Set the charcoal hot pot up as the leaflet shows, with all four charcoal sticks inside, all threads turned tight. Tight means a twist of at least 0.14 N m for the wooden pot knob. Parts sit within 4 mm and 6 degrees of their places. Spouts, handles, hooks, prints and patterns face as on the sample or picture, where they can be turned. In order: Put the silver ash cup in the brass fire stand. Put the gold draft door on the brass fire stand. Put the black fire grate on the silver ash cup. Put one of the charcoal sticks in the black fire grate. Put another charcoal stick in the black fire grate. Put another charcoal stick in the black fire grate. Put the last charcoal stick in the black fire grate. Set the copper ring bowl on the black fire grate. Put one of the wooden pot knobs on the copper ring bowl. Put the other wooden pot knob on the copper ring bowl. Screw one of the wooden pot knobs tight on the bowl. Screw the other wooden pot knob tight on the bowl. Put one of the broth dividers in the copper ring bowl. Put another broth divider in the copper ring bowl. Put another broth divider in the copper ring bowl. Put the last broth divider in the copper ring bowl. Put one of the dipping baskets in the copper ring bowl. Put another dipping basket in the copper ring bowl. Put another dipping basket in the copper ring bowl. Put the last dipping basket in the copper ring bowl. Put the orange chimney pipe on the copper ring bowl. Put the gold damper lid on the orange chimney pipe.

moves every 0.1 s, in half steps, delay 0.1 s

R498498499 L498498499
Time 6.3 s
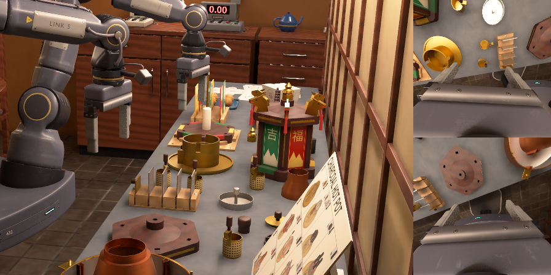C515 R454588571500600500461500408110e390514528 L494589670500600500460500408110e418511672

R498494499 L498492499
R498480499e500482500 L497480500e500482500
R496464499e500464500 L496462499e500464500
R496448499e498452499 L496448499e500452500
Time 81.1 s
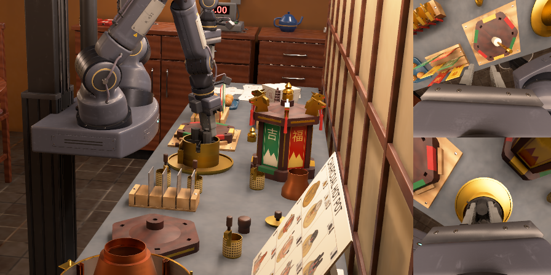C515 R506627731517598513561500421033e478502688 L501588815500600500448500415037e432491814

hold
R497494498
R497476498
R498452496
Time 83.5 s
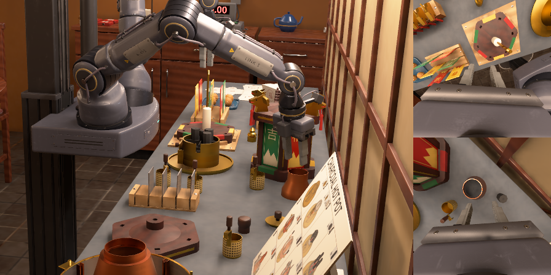C515 R567622655515598514562501422046e487531641 L501588815500600500448500415037e432491814

R533526458
R520526475
R507518491
hold
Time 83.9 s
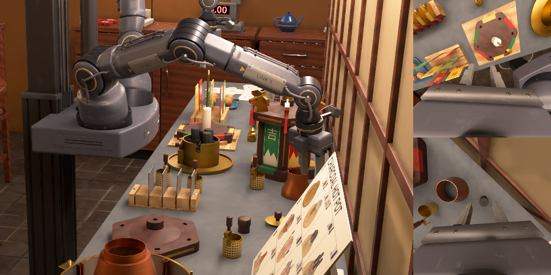C515 R575628645515598513563501422046e493542640 L501588815500600500448500415037e432491814

hold
hold
hold
R499516502
R499534502501502498500
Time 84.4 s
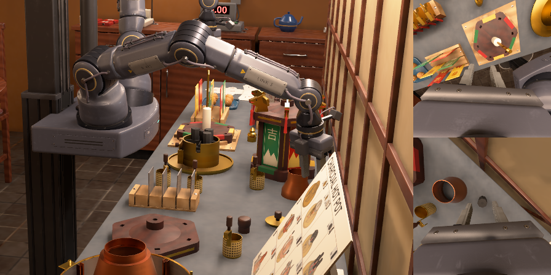C515 R575629644516598513563500422046e493543640 L501588815500600500448500415037e432491814

R497544500
R497542500
R500538500
R500534500
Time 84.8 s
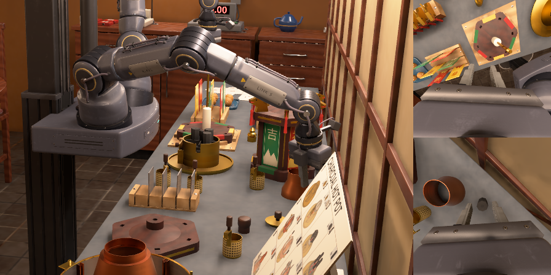C515 R576637644516598513562500422046e494547640 L501588815500600500448500415037e432491814

R497520500
R497506500
hold
hold
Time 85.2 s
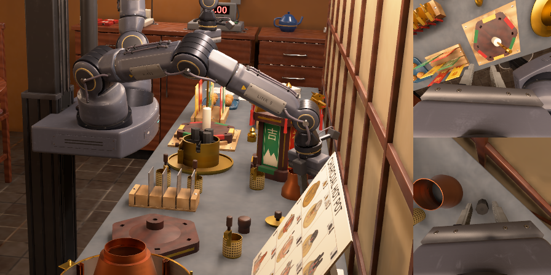C515 R576642644517598513562500422046e495550640 L501588815500600500448500415037e432491814

R499498502500500500479
hold
hold
hold
hold
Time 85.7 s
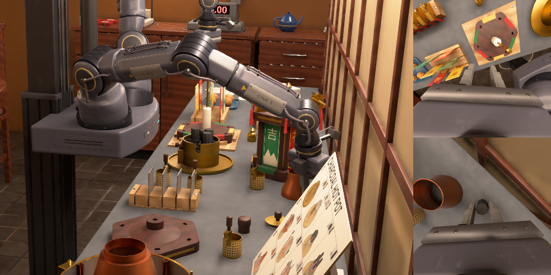C515 R576642644516598513562500422028e495550640 L501588815500600500448500415037e432491814

hold
R497494500
R497472500
R495446503
R480428520e477446494
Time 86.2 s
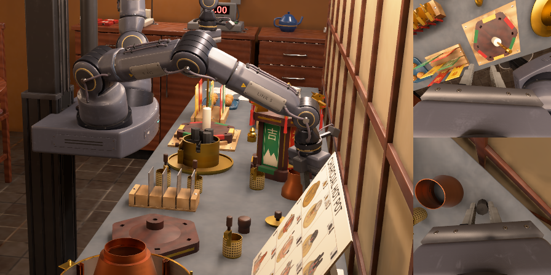C515 R576639644517598513562500422028e495549640 L501588815500600500448500415037e432491814

R462424536
R439426554
R425430573
R416438581
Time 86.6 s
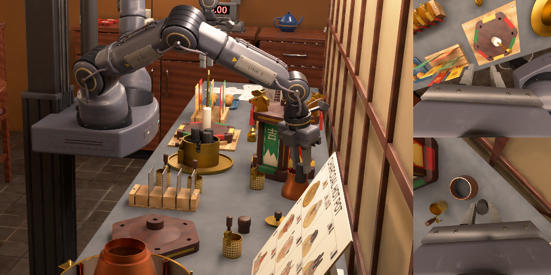C515 R569626651517598513562500422028e488534639 L501588815500600500448500415037e432491814

R409442586
R404448590
R404460590
R400474594
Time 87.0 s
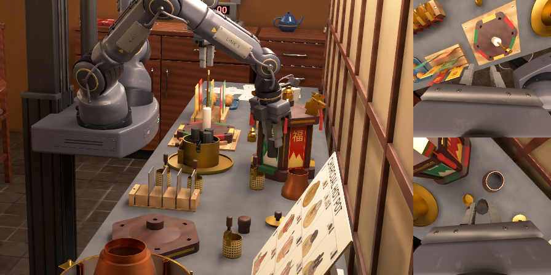C515 R548613671517598513562500422028e476515643 L501588815500600500448500415037e432491814

R400486594
R399490596
R402492596
R400492594
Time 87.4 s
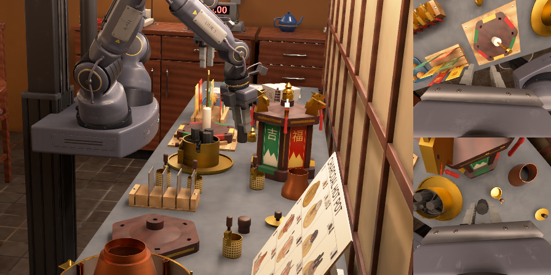C515 R528610690517598513562500422028e466504651 L501588815500600500448500415037e432491814

R400492594502502501500
R400492594
R405494591e483480540
R418494578500500500500e490484535
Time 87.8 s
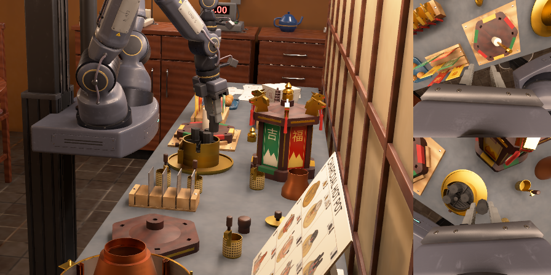C515 R507609710517598513561500421028e460496660 L501588815500600500448500415037e433491814

R433498562e495488532
R455510541
R471522523
R487516510
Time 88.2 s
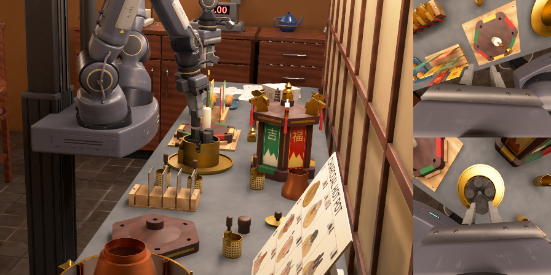C515 R495610721517598513561500421028e459494667 L501588815500600500448500415037e433491814

R496506502
hold
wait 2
R500508500
R500518500
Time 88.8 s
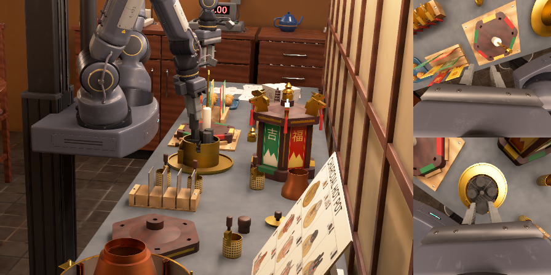C515 R494611722517598513561500421028e461494670 L501588815500600500448500415037e433491814

R500528500
R498536499
R498546499
R498552499
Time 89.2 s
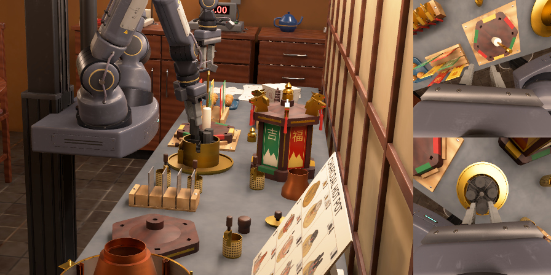C515 R495617722517598513561500421028e466496674 L501588815500600500448500415037e433491814

R498544499
R498530499
R497514498
hold
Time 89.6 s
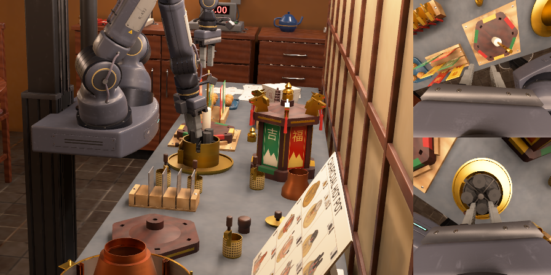C515 R495626722517598513561500421028e472498683 L501588815500600500448500415037e433491814

hold
R498502499500500500510 L497498498500500500489
R498502499500500500509
hold
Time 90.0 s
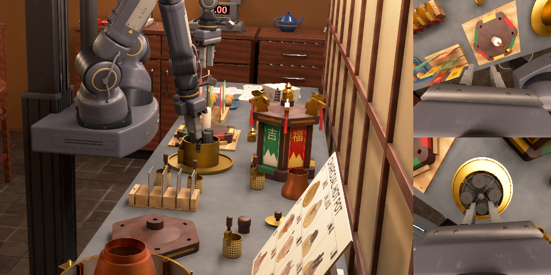C515 R495626722517598514561500421028e472498684 L500588815500600500448500415037e433491814

hold
hold
hold
R498494499 L498496496
R497472498 L496488479500494500500
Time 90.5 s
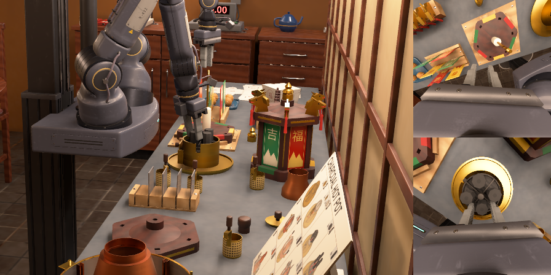C515 R495627722517598513561500421037e472498685 L501588815500600500448500415026e432491814

R497448498 L493476457500490500500
R499430489500502500500 L489470427500484500500
R503430477499502502500 L489472405500478500500
R508448451498504503500 L488488386500474500500
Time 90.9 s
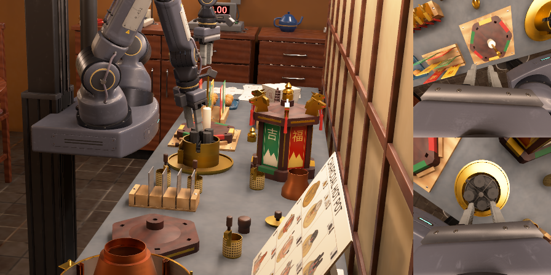C515 R495620722517598513561500421037e466496674 L500585809500600500452500413026e430491815

R515472426496506505500 L487506378500472500500
R522486398495508506500 L486520369500470500500
R526492380495508506500 L486526372498470499500
R527494369494508508500 L487530375498470499500
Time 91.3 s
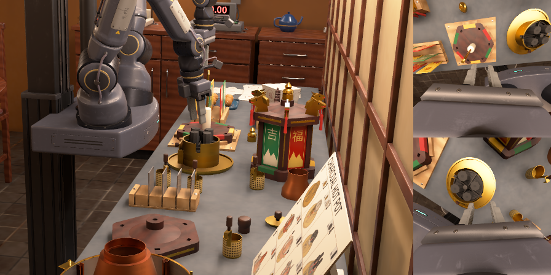C515 R497611710515598511558500419037e456494661 L498584785500600501469501405026e436491816

R528494367494510508500 L485532374497470500500
R530494365494510508500 L486532372497470500500
R528494367494508508500 L488530373497472500500e597504431
R528492361494510508500 L487532370498470499500
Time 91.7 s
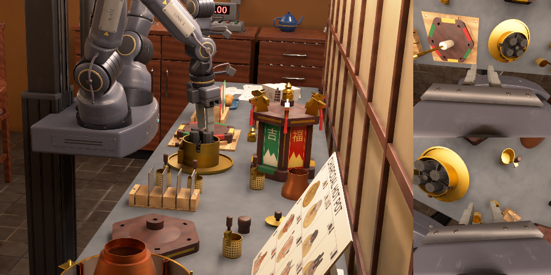C515 R504609680509599506552500415037e449496653 L495591756500600500492500400026e456491810

R529492363494510508500 L485532371500470500500
R526494373494508508500 L487532375500470500500
R524494382494508508500 L488532373497470500500
R519494408495508506500 L486532372497470500500
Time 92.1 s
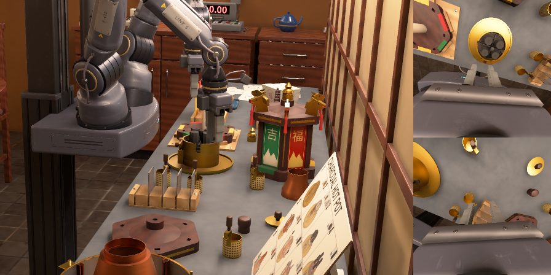C515 R511608652504600502546500411037e449498647 L493597730500600501513501401026e473493790

R512494436 L487530375498470499500
R506496469499502502500 L488528383498472499500
R500498490 L489526395498474499500
L492520420498480499500
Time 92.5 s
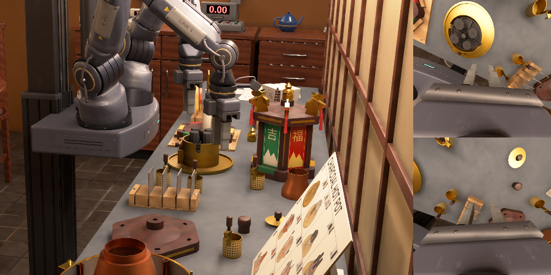C515 R514607637500600501543500410037e452501644 L490604704500600501533501406026e479498766

L495514442498486499500
L498506470
hold
hold
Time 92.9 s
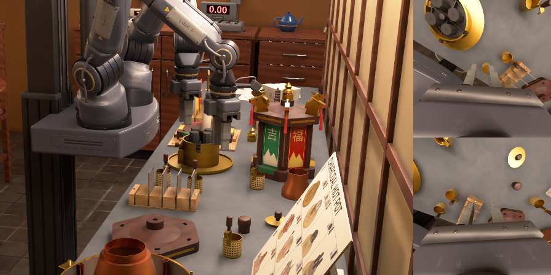C515 R514608637500600500543500410037e452501644 L489607691500600501543501410026e479503754

hold
hold
hold
R499498504 L499498504
hold
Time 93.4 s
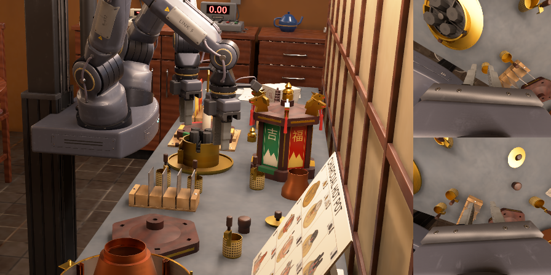C515 R514608637500600500543500410037e452501644 L489607691500600500543500410026e479503754

R499498504 L499498504
hold
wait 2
B500497500
B499490500
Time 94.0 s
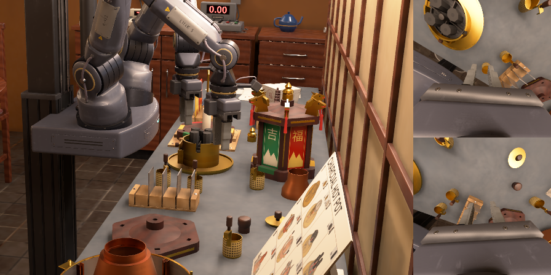C515 R514608638500600500543500410037e452501644 L489607691500600500543500410026e479503754

B499483500
B498475500
B498469500
B498462500
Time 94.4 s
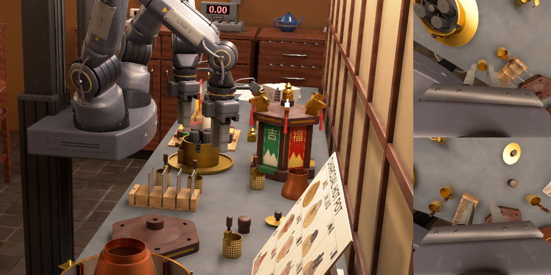C515 R513607630500600500543500410037e451501638 L488607683500600500543500410026e478503748

B498456500
B497451500
B496446500
B496439499
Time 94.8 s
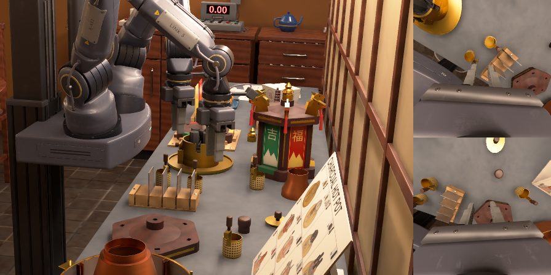C515 R509607611500600500543500410037e448501621 L484607665500600500543500410026e475503731

B496436499
B496433500
B495429500
B495427500
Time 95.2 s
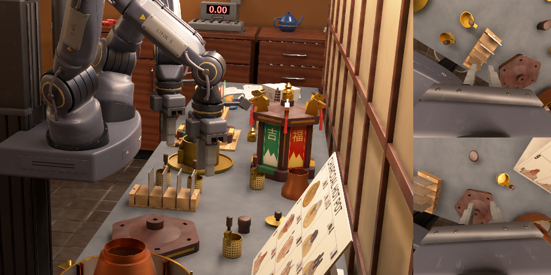C515 R504608585500600500543500410037e443501595 L480607638500600500543500410026e470503704

B495425500
B495423500
B495425500
B495423500
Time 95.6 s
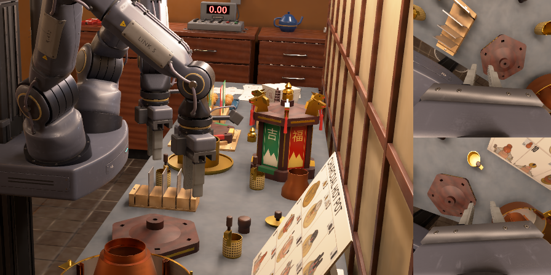C515 R499608558500600500543500410037e438501565 L474607611500600500543500410026e465503675

B496426500
B496428499
B496428499
B496433500
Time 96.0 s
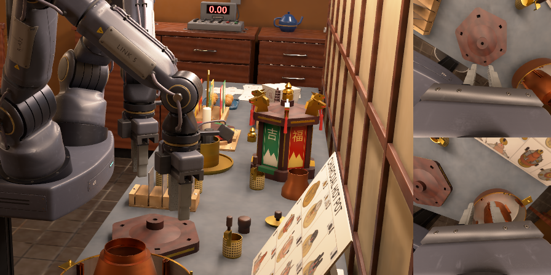C515 R493607524500600500543500410037e432501534 L469607577500600500543500410026e459503644

B496437500
B496441500
B496447500
B497452500
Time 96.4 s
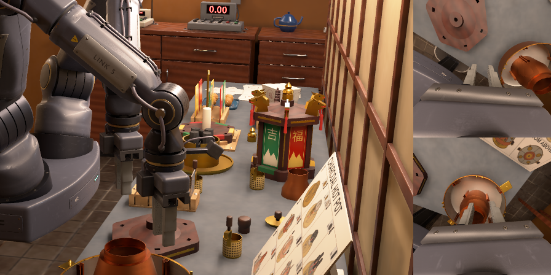C515 R489608498500600500543500410037e427501508 L464607552500600500543500409026e454503618

B497458500
B498464500
B498470500
B499477500
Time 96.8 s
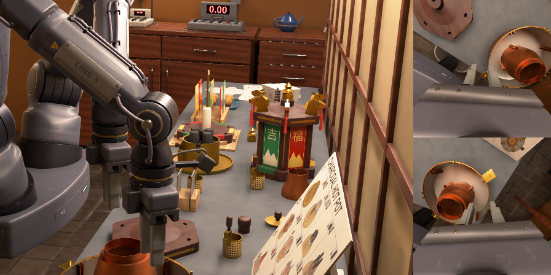C515 R486608482500600500543500410037e424501490 L461607535500600500543500410026e451503600

B499485500
B499492500
hold
hold
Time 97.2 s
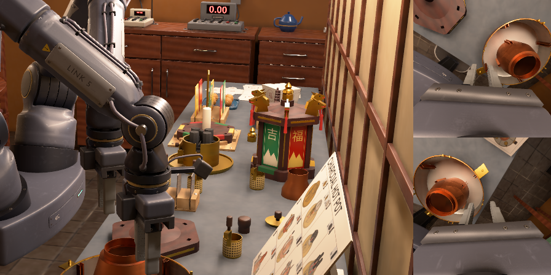C515 R484608476500600500543500410037e423501483 L460607530500600500543500410026e450503593

hold
hold
R499502502500500500489 L497502500
R499518502 L499518502
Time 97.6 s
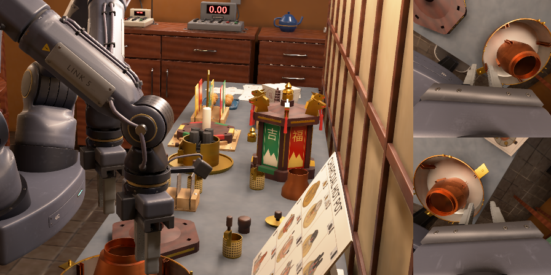C515 R484608476500600500543500410037e423501483 L460607530500600500543500410026e450503593

R500538500 L499538502
R501556498 L500556500
R501560498 L500564497
R501564498 L498566499
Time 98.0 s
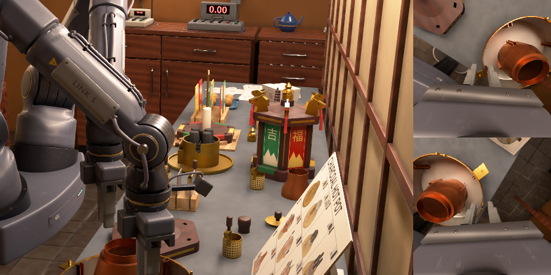C515 R485616476500600500543500410026e427504481 L460616529500600500543500410026e451505589

R500560500 L498562499
R500556500 L499556502
R499548502 L499548502
R499540502 L499542502
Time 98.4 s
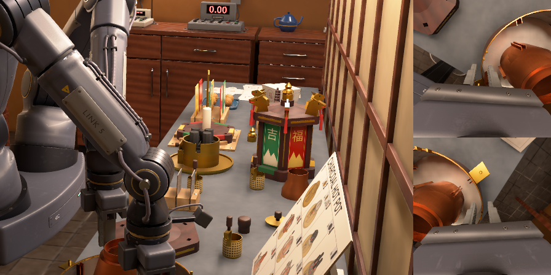C515 R485629475500600500543500410026e434509478 L460629529500600500543500410026e453512582

R499534502 L499536502
R499520502 L499522502
hold
hold
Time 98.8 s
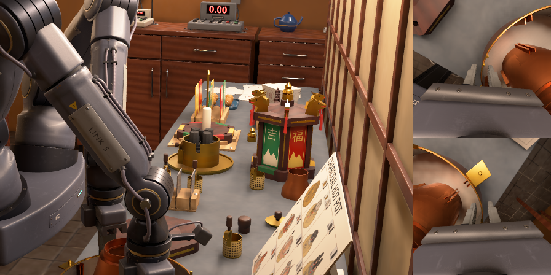C515 R485635475500600500543500410026e438513477 L460635529500600500543500409026e454515578

R499498502
R499498502500498500474 L499498502500498500474
hold
R499498502498500499500
hold
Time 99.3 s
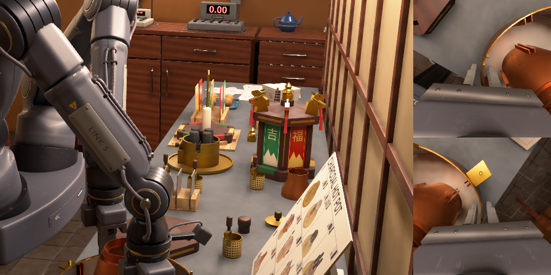C515 R485635475500600500543500410020e438513477 L460635529500600500543500410026e454515578

R499498502
hold
R500494500 L498496503
R500478500 L499478504
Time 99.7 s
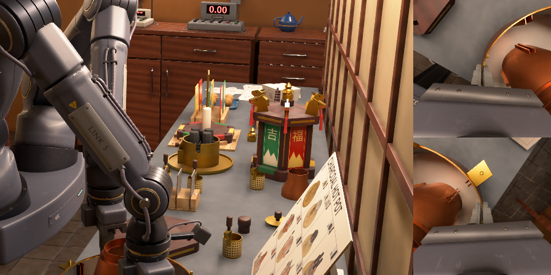C515 R485635476500600500543500410004e438513477 L460635529500600500543500410004e454515578

R497454500500502500500 L499456504500502500500
R490430503500506500500 L500434510498506499500e501468544
R478422505498512499500 L499424517498512499500e502464552
R467426507498522499500 L505428527500520500500e502464555
